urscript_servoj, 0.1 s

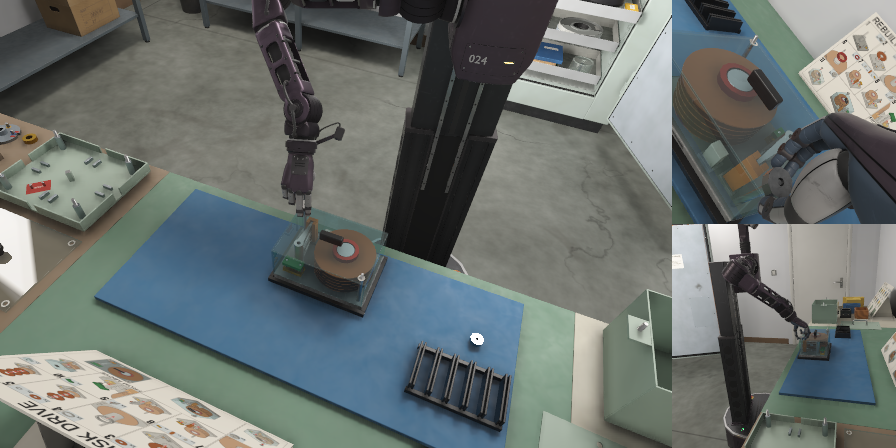R joints 70 92 -113 121 22 -28 67, 350 -349 127, -1 1 -100, 100 8 -1, 25, tips 13 20 105, 20 58 105, 5 58 105, -8 34 55, -18 32 50. Torso joints 827. Base. Camera 995 -226 799, -67 -6 -74, -14 99 5
servoj([1.2168, 1.6063, -1.9785, 2.1165, 0.3769, -0.4925, 1.1714])
rq_move(175)
set_thumb([0.013, 0.020, 0.105])
set_index([0.020, 0.058, 0.105])
set_middle([0.005, 0.058, 0.105])
set_ring([-0.008, 0.034, 0.055])
set_little([-0.018, 0.032, 0.050])
set_torso([0.827])
set_base([0.000, 0.000, 0.0000])

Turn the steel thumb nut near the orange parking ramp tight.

servoj([1.2168, 1.6048, -1.9789, 2.1156, 0.3775, -0.4937, 1.1722])
rq_move(255)
set_thumb([0.015, 0.044, 0.097])
set_index([0.018, 0.046, 0.102])
set_middle([0.005, 0.047, 0.101])
set_ring([-0.008, 0.034, 0.052])
set_little([-0.018, 0.032, 0.048])
set_base([0.000, 0.000, 0.0002])
